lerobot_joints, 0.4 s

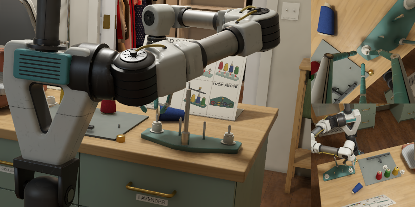R joints 115 41 -102 103 -77 88 52, 497 -108 991, 4 -1 -100, -99 -16 -4, 47, tips 0 -30 199, 26 15 199, -26 15 199. Torso joints 296. Base. Camera -1018 -604 1414, 92 30 -25, 32 -94 6
{"j1.pos": 115.2, "j2.pos": 40.5, "j3.pos": -101.6, "j4.pos": 103.3, "j5.pos": -77.0, "j6.pos": 87.9, "j7.pos": 51.6, "grip.pos": 27, "thumb_x.pos": 0.0, "thumb_y.pos": -30.2, "thumb_z.pos": 199.2, "index_x.pos": 26.2, "index_y.pos": 14.9, "index_z.pos": 199.3, "middle_x.pos": -26.0, "middle_y.pos": 14.8, "middle_z.pos": 199.5, "t1.pos": 295.6, "forward.pos": 0.0, "left.pos": 0.0, "turn_left.pos": 0.0}

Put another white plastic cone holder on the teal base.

{"j1.pos": 115.0, "j2.pos": 27.1, "j3.pos": -97.5, "j4.pos": 100.0, "j5.pos": -81.4, "j6.pos": 84.5, "j7.pos": 32.4, "grip.pos": 27, "thumb_x.pos": 0.0, "thumb_y.pos": -29.7, "thumb_z.pos": 199.6, "index_x.pos": 26.9, "index_y.pos": 14.9, "index_z.pos": 200.0, "middle_x.pos": -26.0, "middle_y.pos": 14.9, "middle_z.pos": 199.4, "t1.pos": 295.8, "forward.pos": -0.1, "left.pos": 0.1, "turn_left.pos": 0.0}
